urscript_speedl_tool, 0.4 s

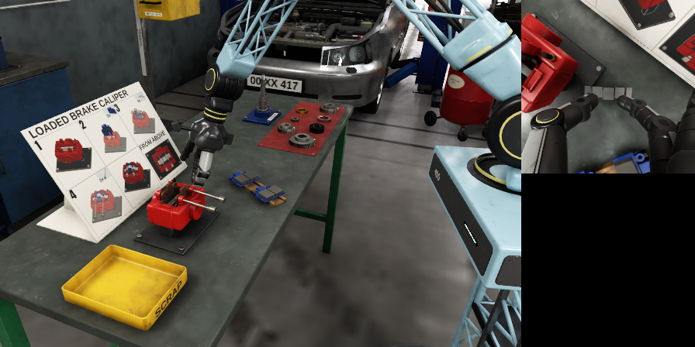R -167 559 970, -29 95 -15, -24 8 97, 28, tips 0 -27 176, 30 124 158, 0 24 178, -30 122 159. Base. Camera 620, 1 48 87, 100 -2 0

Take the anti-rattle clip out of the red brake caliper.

speedl(in_tool([0.001, 0.000, 0.051, 0.02, 0.02, 0.00]), a=5)
rq_move(209)
set_thumb([0.000, 0.000, 0.000])
set_index([0.000, 0.000, 0.000])
set_middle([0.000, 0.000, 0.000])
set_ring([0.000, 0.000, 0.000])
set_base([0.000, 0.000, 0.000])
